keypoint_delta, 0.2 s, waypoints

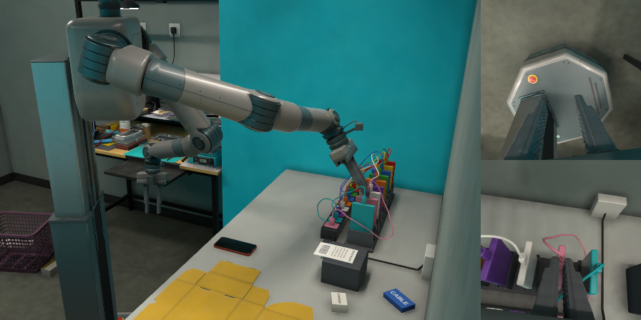R 411 599 1347, 50 83 -25, -44 0 -90, 7. L -381 869 1730, -2 97 -23, 100 0 -10, 40. Base. Camera 1605, 0 35 94, 100 0 0

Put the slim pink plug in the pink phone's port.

R500509500497500495502500507 L501500500499500500499500500 B500500500
